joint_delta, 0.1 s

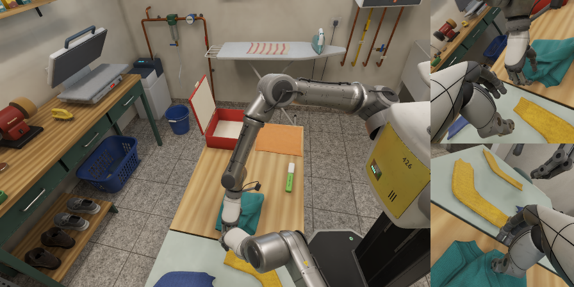R joints 112 19 -137 83 -149 -14 -91, 616 24 49, -1 -3 -100, 29 96 -3, 34, tips 14 25 134, 25 76 135, 7 76 135, -11 76 132. L joints 50 60 -48 125 63 -65 25, 599 163 164, 0 0 -100, -69 72 0, 50, tips 13 -18 134, 25 -84 135, 7 -84 135, -11 -84 131. Torso joints 712. Base. Camera 592 481 934, 9 -73 -67, -99 -3 -10

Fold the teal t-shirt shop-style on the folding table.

R532521502525506493502513t499492500i500508500m500508500r500508500 L500500500501500500500500t500500500i500499500 B500500500
